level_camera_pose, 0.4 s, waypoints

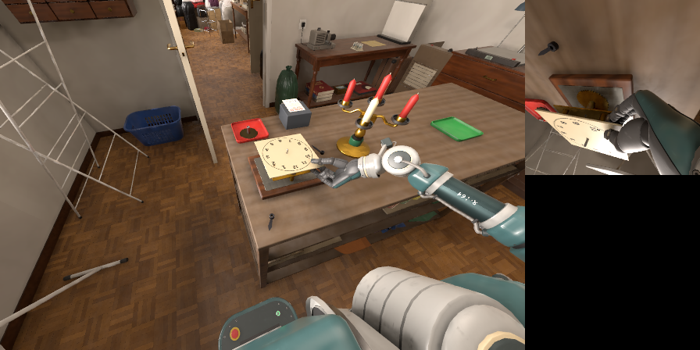R 167 413 394, -88 1 47, -2 100 -6, 0, tips 15 40 123, 24 51 125, 6 52 125, -10 43 55, -22 42 51. Base. Head -20 50. Camera 1357, 0 77 64, 100 0 0
R542603348412501547498600494000t500500500i500500500m500500500r500500500l500500500 B500500500 E500500

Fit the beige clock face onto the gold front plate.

R542604348412506547502600491000t508546468i493473484m498478485l501500500
